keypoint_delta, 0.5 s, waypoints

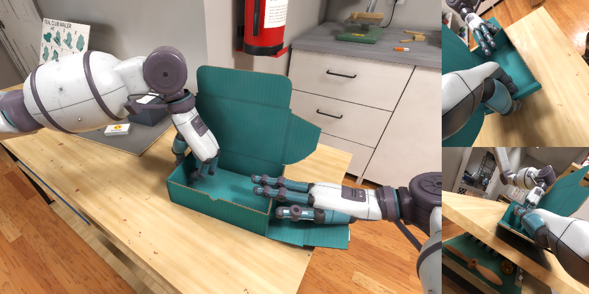R 153 463 302, -47 87 15, -79 -49 37, 36, tips 72 128 92, 37 178 119, 7 192 124. L -95 406 422, -33 93 15, -85 -37 38, 6, tips 22 -44 152, 29 -70 152, 6 -72 153. Base. Camera 441, -2 62 79, 100 3 0

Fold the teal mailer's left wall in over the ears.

R497510502494494501520514488t500500500i505492508m497494506 L501502502506502497496498502t502476491i500511496m500504499 B500500500
